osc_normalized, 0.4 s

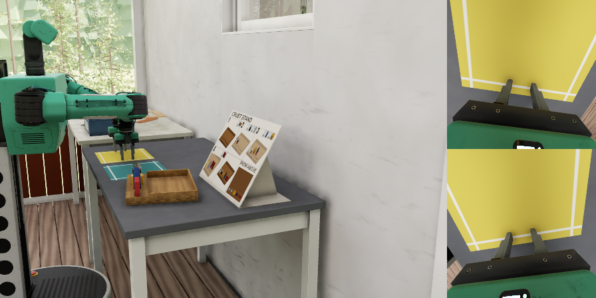R 393 268 13, 0 0 -100, 98 18 0, 40. L 355 472 13, -1 1 -100, -98 -18 0, 40. Base. Camera 417 -2006 546, 19 96 -22, 98 -20 -1

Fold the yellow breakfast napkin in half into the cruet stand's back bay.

[-0.002, 0.001, -0.016, 0.004, 0.008, 0.002, 0.62, -0.001, 0.004, -0.014, 0.004, 0.000, -0.012, 0.63, 0.000, 0.000, 0.000]
